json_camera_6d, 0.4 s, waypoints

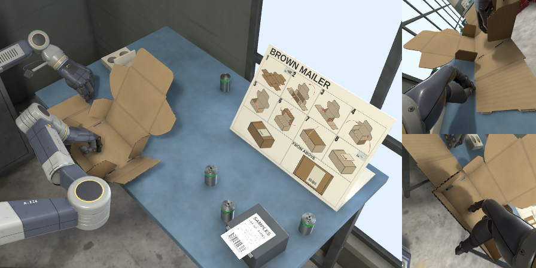R -355 70 1331, 5 81 59, 62 -49 61, 96, tips 15 -13 123, 23 97 126, 8 104 126, -10 40 66, -21 39 60. L -387 -125 1519, 26 64 73, -82 -25 52, 0, tips 16 -48 121, 24 -50 125, 6 -47 124, -10 -43 57, -22 -42 51. Base. Camera 1864, 0 -67 -75
{"right": {"position": [-0.355, 0.070, 1.331], "rotation": [-0.786, -0.329, 0.524, 0.616, -0.492, 0.615], "gripper": 0.096, "thumb": [0.015, -0.013, 0.123], "index": [0.023, 0.097, 0.126], "middle": [0.008, 0.104, 0.126], "ring": [-0.010, 0.040, 0.066], "little": [-0.021, 0.039, 0.060]}, "left": {"position": [-0.387, -0.125, 1.519], "rotation": [-0.514, 0.729, -0.452, -0.816, -0.254, 0.519], "gripper": 0.000, "thumb": [0.016, -0.048, 0.121], "index": [0.024, -0.050, 0.125], "middle": [0.006, -0.047, 0.124], "ring": [-0.010, -0.043, 0.057], "little": [-0.022, -0.042, 0.051]}, "base": [0.000, 0.000, 0.000]}

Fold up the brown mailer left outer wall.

{"right": {"position": [-0.356, 0.078, 1.336], "rotation": [-0.791, -0.319, 0.522, 0.611, -0.462, 0.643], "gripper": 0.096, "thumb": [0.015, -0.012, 0.123], "index": [0.024, 0.092, 0.127], "middle": [0.006, 0.106, 0.126], "ring": [-0.010, 0.040, 0.066], "little": [-0.021, 0.039, 0.060]}, "left": {"position": [-0.389, -0.127, 1.519], "rotation": [-0.503, 0.728, -0.466, -0.826, -0.246, 0.507], "gripper": 0.000, "thumb": [0.017, -0.064, 0.112], "index": [0.021, -0.040, 0.121], "middle": [0.004, -0.040, 0.120], "ring": [-0.010, -0.044, 0.054], "little": [-0.022, -0.043, 0.049]}, "base": [0.000, 0.000, 0.000]}
